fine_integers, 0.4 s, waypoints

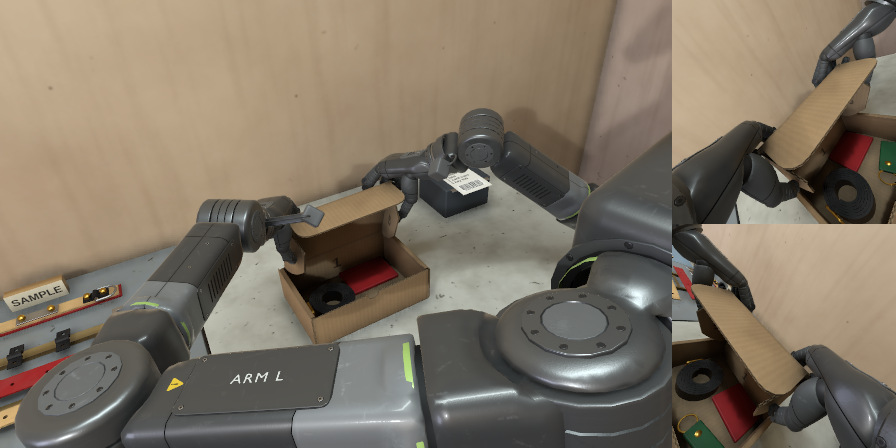R 504 -72 152, 23 21 -95, 92 27 29, 42, tips 15 19 124, 24 75 126, 6 75 125, -10 40 66, -21 39 60. L 544 106 151, 12 -28 -95, -71 64 -28, 42, tips 15 -19 124, 23 -76 125, 6 -75 125, -10 -41 66, -21 -39 60. Base. Camera -44 433 658, 66 -48 -58, -63 -77 -10
50382,-7236,15215,17987,24480,4772,4161,1503,1870,12415,2396,7538,12555,633,7526,12498,-1013,4010,6647,-2111,3869,5959,54447,10627,15076,-12350,28460,-4906,4192,1457,-1856,12443,2342,-7573,12532,608,-7523,12515,-968,-4063,6599,-2144,-3872,5958,0,0,0

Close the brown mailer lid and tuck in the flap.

48282,-6802,12703,15850,22480,5946,4089,1608,1879,12513,2393,7491,12553,631,7531,12494,-1019,4008,6645,-2078,3903,5971,52285,11120,12559,-10660,26210,-7054,4141,1541,-1884,12449,2363,-7466,12549,604,-7465,12547,-974,-4095,6605,-2126,-3863,5952,-5,7,-2
